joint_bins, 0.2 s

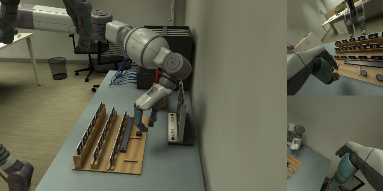R joints 16 124 23 119 102 -58 45, 605 -339 1339, 0 0 -100, 100 0 0, 119, tips 21 -14 152, 30 130 154, 6 130 155. L joints 104 17 -97 59 125 -87 -105, 761 6 917, 0 0 -100, 79 61 0, 14, tips 21 -41 153, 30 -75 155, 6 -75 154. Torso joints 489. Base. Camera 808 -720 1433, -7 88 -47, 100 8 0

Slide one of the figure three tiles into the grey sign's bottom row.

128 128 128 128 128 128 128 255 128 128 128 128 128 128 128 128 128 129 131 126 139 125 122 118 29 128 128 128 128 128 128 128 128 128 128 128 128 128
